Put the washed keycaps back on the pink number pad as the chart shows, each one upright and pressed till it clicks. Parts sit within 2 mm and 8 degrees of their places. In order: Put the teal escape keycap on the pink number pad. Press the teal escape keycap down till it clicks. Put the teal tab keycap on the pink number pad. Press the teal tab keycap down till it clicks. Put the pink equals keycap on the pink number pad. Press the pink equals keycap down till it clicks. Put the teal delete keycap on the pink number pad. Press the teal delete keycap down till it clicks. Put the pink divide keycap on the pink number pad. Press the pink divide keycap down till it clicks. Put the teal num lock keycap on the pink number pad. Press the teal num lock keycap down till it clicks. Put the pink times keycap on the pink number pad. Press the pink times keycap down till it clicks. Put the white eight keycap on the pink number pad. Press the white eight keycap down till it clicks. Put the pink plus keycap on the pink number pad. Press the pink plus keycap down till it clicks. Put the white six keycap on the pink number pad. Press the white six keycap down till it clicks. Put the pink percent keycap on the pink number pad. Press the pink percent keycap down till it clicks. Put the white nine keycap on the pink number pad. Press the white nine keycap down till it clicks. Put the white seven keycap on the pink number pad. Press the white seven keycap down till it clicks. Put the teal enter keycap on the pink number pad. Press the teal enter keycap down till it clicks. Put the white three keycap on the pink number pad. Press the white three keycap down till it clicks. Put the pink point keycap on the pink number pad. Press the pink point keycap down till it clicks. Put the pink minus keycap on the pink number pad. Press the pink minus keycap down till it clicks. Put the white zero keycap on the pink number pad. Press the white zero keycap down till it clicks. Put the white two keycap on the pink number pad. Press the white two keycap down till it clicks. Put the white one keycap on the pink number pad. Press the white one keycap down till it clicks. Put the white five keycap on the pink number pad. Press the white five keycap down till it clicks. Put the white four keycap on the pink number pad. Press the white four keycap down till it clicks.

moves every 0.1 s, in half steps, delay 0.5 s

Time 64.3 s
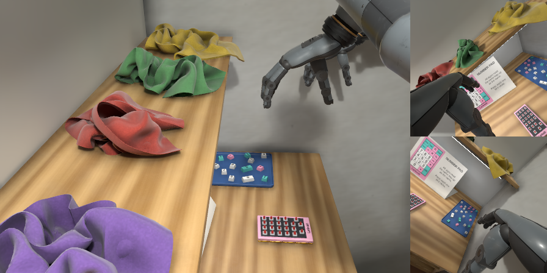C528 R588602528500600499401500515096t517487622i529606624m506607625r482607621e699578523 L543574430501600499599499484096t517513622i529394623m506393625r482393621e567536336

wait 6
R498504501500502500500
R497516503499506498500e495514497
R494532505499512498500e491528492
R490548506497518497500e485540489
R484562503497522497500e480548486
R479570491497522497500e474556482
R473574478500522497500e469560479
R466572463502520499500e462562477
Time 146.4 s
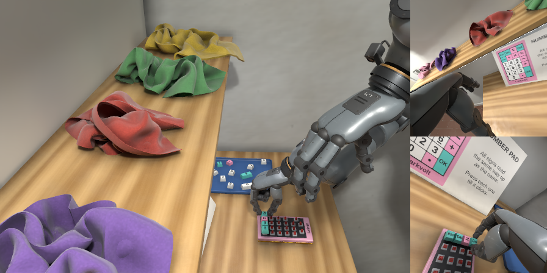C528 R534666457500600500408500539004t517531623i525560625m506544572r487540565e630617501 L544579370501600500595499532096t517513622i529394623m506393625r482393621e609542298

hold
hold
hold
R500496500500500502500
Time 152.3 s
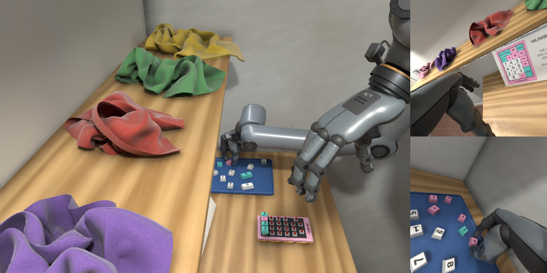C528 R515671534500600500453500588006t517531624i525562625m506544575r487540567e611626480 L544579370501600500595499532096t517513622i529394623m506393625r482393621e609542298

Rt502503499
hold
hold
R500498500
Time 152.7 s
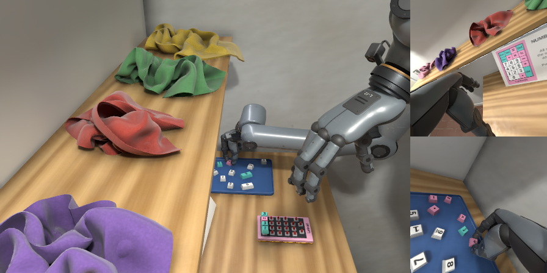C528 R515671534500600500453500588003t516532624i525559626m506544574r487540566e611626480 L544579370501600500595499532096t517513622i529394623m506393625r482393621e609542298

R500486500
R500476500500502500500
R500480500500510500500
R502488498500522500500
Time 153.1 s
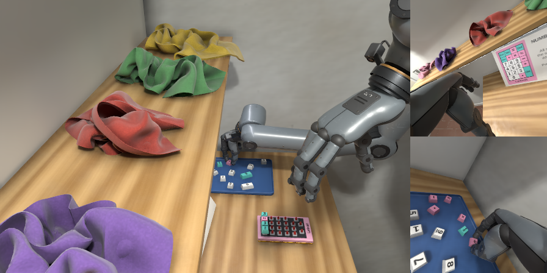C528 R515671534500600500453500588003t517532624i525559626m506544573r487540565e611626480 L544579370501600500595499532096t517513622i529394623m506393625r482393621e609542298

R505490495500542500500
R508488492500562498500
R513490487500578498500
R521496483500588500500
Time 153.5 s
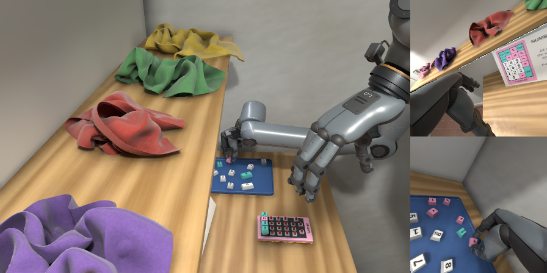C528 R515668534500600500456500590003t517532624i525559626m506544573r487540565e610626480 L544579370501600500595499532096t517513622i529394623m506393625r482393621e609542298

R521502483502584500500
R516508488502572498500
R509510494502552498500
R503506497500532498500
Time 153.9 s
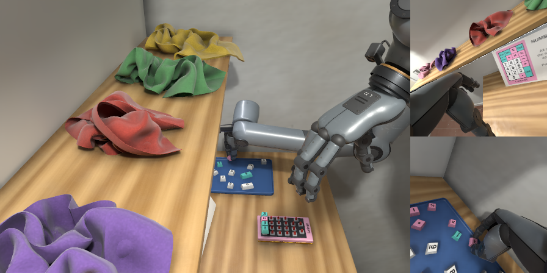C528 R517666532500600499497501600003t517532624i525559626m506544573r487540565e601625474 L544579370501600500595499532096t517513622i529394623m506393625r482393621e609542298

R502502500500516500500
hold
hold
hold
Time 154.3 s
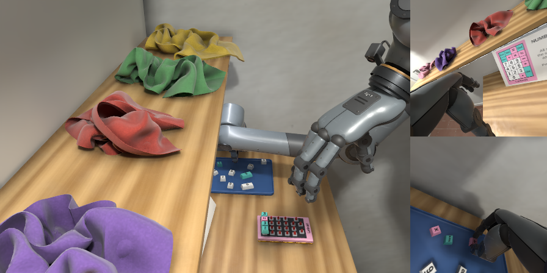C528 R520667530500600500547500588003t517532624i525559626m506544573r487540565e590621469 L544579369501600500595499532096t517513622i529394623m506393625r482393621e609542298

R500512500
R500522500
R500520500
R500514500
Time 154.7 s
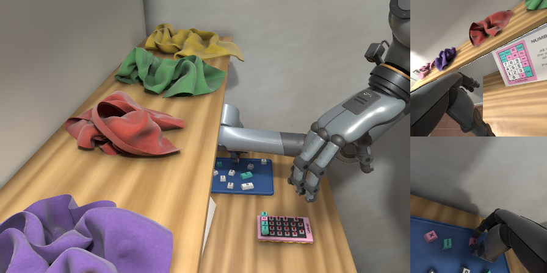C528 R520667530500600500553500584003t517532624i525559626m506544573r487540565e588620469 L544579370501600500595499532096t517513622i529394623m506393625r482393621e609542298

hold
hold
hold
Rt500502499i500498499m500500499r500500499
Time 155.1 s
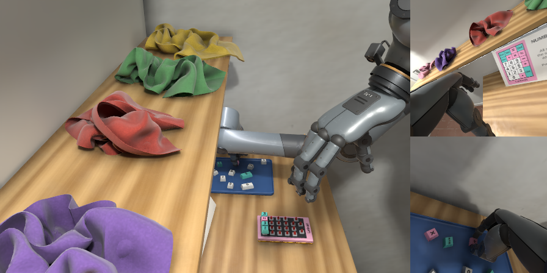C528 R520671530500600500553500585003t517532624i525559626m506544573r487540565e588620469 L544579370501600500595499532096t517513622i529394623m506393625r482393621e609542298

Rt500501500i500499500m500500499r500500499
Rt500499500i500501500m500500501r500500501
Rt500499500i500501500m500500501r500500501
Rt500498500i500502500
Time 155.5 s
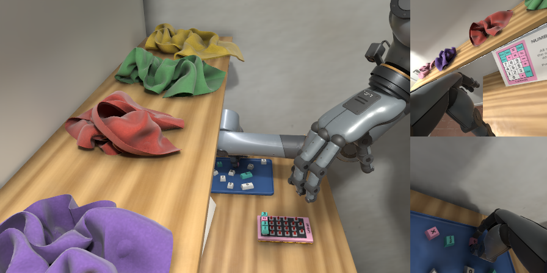C528 R520672530500600500553500585005t517531624i525560626m506544573r487540565e588620469 L544579370501600500595499532096t517513622i529394623m506393625r482393621e609542298

Rt500497500i500503500
Rt500496500i500506500
Rt500498500i500504500m500500501r500500501
hold
Rt500501500i500500499m500500502r500500501
Rr500500501
Ri500499500
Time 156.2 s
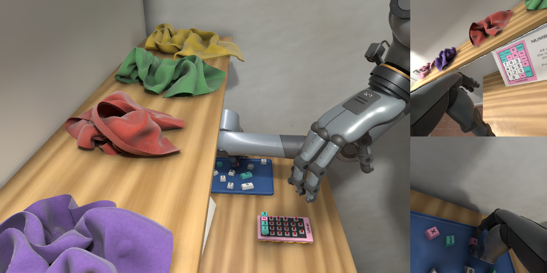C528 R520672530500600500553500585009t517528624i525564625m506544573r487540565e588620469 L544579370501600500595499532096t517513622i529394623m506393625r482393621e609542298

R500498500
R500484500
R500472500
R500478500
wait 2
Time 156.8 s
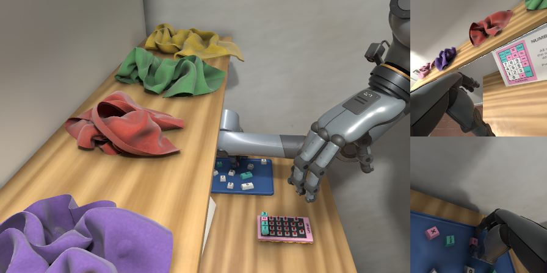C528 R520671530500600500553500585010t517528624i525565625m506544575r487540567e588620469 L544579370501600500595499532096t517513622i529394623m506393625r482393621e609542298

hold
R500500500500492500500
R500498500500480500500
R502496500500464500500e539520510
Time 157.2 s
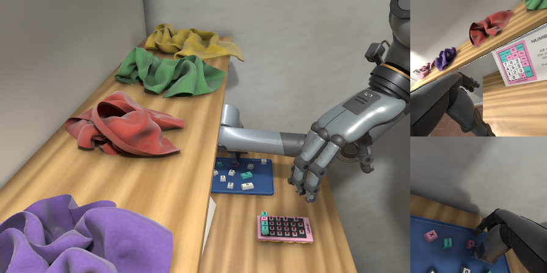C528 R520668530500600500553500585010t517528624i525564625m506544575r487540567e588620469 L544579370501600500595499532096t517513622i529394623m506393625r482393621e609542298

R502492500500448500500
R502490502500432500500
R502490502500420500500
R503490503498414500500
R503490505498412500500
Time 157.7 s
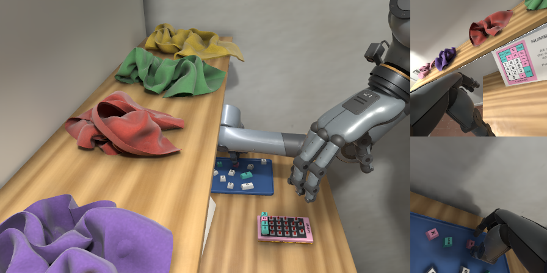C528 R520667530500600500540500592010t517528624i525564625m506544575r487540567e592622469 L544579369501600500595499532096t517513622i529394623m506393625r482393621e609542298

R504494507500414500500e576502549
R502500508500416500500
R501504506498424500500
R501506506498438502500
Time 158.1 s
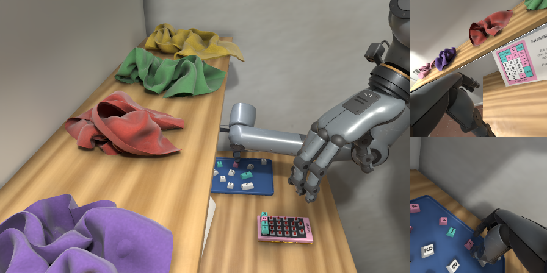C528 R520665530501600500484500599010t517528624i525564625m506544575r487540567e608628474 L544579369501600500595499532096t517513622i529394623m506393625r482393621e609542298

R501504504498456502500
R500502502498474500500
R500500502498488500500
hold
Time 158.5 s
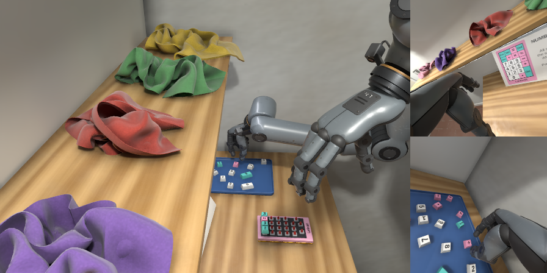C528 R521665531501600501430501572010t517528624i525564625m506544575r487540567e622627484 L544579370501600500595499532096t517513622i529394623m506393625r482393621e609542298

R500500500
hold
hold
R494508499
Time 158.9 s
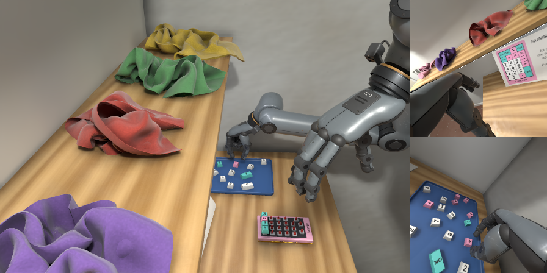C528 R521666531501600500416500554010t517528624i525564625m506544575r487540567e626625489 L544579370501600500595499532096t517513622i529394623m506393625r482393621e609542298

R489518498
R491524498
R498526498
hold
R502504500
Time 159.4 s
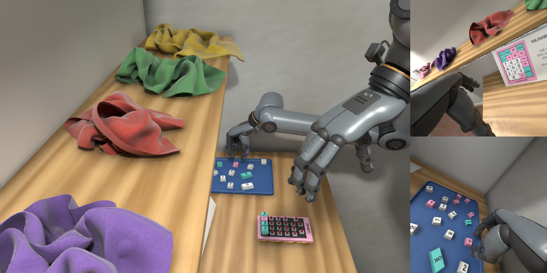C528 R521666531500600500416500554010t517528624i525564625m506544575r487540567e625625489 L544579370501600500595499532096t517513622i529394623m506393625r482393621e609542298

hold
hold
Rt500504500i500496500
Rt500506500i499494500
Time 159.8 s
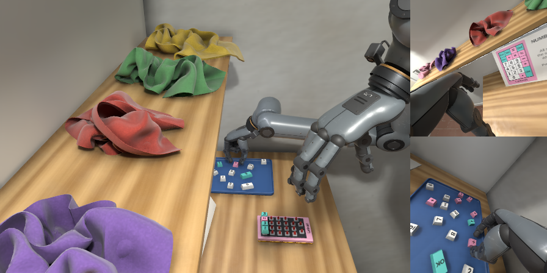C528 R519671531501600500416501554010t517528624i525564625m506544575r487540567e624625488 L544579370501600500595499532096t517513622i529394623m506393625r482393621e609542298

Ri499494500
Rt500505500i499493500
Rt501502499i500496499
Rm500500498r500500499
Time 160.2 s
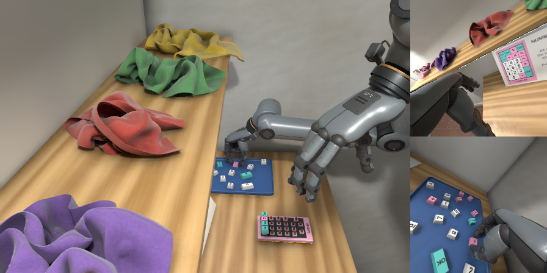C528 R519671531500600500416500554008t517529624i525564625m506544575r487540567e624625488 L544579370501600500595499532096t517513622i529394623m506393625r482393621e609542298

R500502500i500498498r500500498
Rt500503499m500500498
hold
hold
